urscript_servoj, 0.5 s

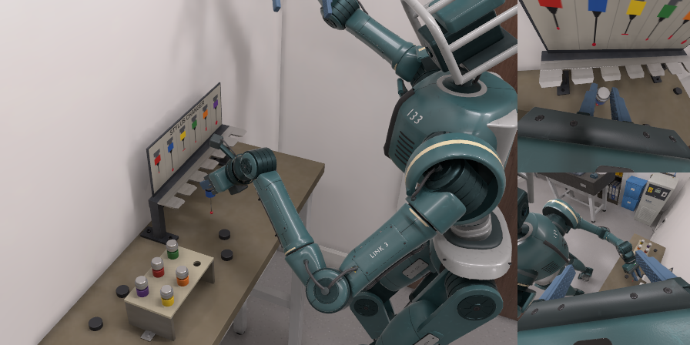R joints 110 32 -51 77 -42 99 -44, 377 -80 532, -21 77 -61, 89 41 21, 110. L joints 44 25 -38 107 -141 73 14, 568 60 143, 63 -45 -64, -58 -82 0, 24. Torso joints 393. Base. Camera 285 1154 982, 12 -80 -59, -99 -15 1
servoj([1.9179, 0.5654, -0.8927, 1.3411, -0.7299, 1.7193, -0.7746]) # right
rq_move(0) # right
servoj([0.7764, 0.4278, -0.6714, 1.8620, -2.4582, 1.2812, 0.2510]) # left
rq_move(199) # left
set_torso([0.393])
set_base([0.000, 0.000, 0.0000])

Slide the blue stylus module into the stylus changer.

servoj([0.8219, 0.3914, -0.6797, 1.7600, -2.4463, 1.2511, 0.2115]) # left
rq_move(254) # left
